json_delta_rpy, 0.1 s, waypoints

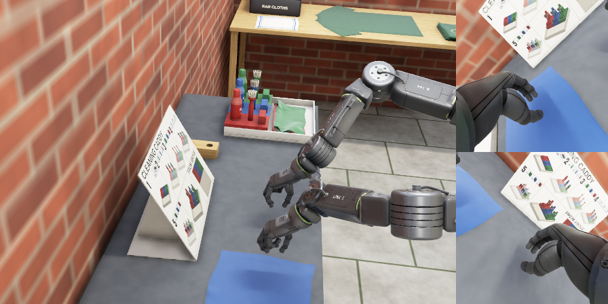R 613 -94 94, 0 0 -100, 100 0 0, 24, tips 13 21 105, 20 58 106, 6 57 106, -8 34 55, -18 33 50. L 613 106 93, 0 0 -100, -100 -1 0, 24, tips 12 -21 104, 20 -57 105, 5 -58 105, -8 -34 56, -18 -33 50. Base. Camera 635 1195 996, 9 -86 -50, -99 -13 4

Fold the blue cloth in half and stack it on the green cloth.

{"right": {"position": {"x": 0.0, "y": -1.4, "z": 0.5}, "rotation": {"roll": 0.1, "pitch": 0.0, "yaw": 0.0}, "thumb": {"thumb_x": 0.0, "thumb_y": -0.2, "thumb_z": 0.1}, "index": {"index_x": 0.1, "index_y": 0.8, "index_z": -0.1}, "middle": {"middle_x": 0.0, "middle_y": 0.5, "middle_z": 0.0}, "ring": {"ring_x": 0.0, "ring_y": 0.0, "ring_z": 0.1}, "little": {"little_x": 0.2, "little_y": 0.0, "little_z": 0.1}}, "left": {"position": {"x": -0.3, "y": -0.4, "z": 0.2}, "rotation": {"roll": 0.1, "pitch": 0.0, "yaw": 0.0}, "thumb": {"thumb_x": 0.0, "thumb_y": -0.1, "thumb_z": 0.0}, "index": {"index_x": 0.3, "index_y": -0.7, "index_z": -0.3}, "ring": {"ring_x": 0.0, "ring_y": 0.0, "ring_z": 0.1}, "little": {"little_x": 0.2, "little_y": 0.0, "little_z": 0.0}}, "base": {"forward": 0.1, "left": 65.8, "turn_left": 0.0}}
